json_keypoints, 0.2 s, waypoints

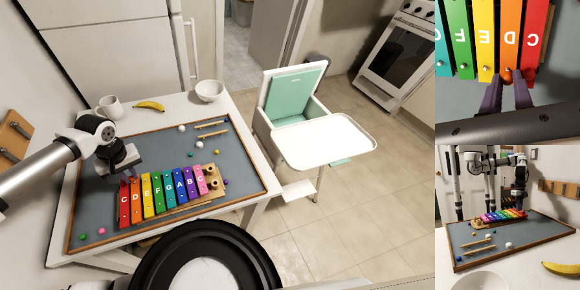R 577 226 100, -1 0 -100, -42 91 0, 17. Base. Camera 244 -11 646, 61 -9 -79, -14 -99 0
{"arm": {"points": [577.7, 225.5, 220.4, 584.6, 209.0, 100.3, 569.0, 242.3, 100.5]}, "base": [0.0, 0.0, 0.000]}

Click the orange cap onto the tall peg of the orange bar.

{"arm": {"points": [578.7, 225.4, 205.4, 582.1, 216.3, 85.4, 573.5, 234.6, 85.4]}, "base": [-0.1, 0.0, 0.000]}
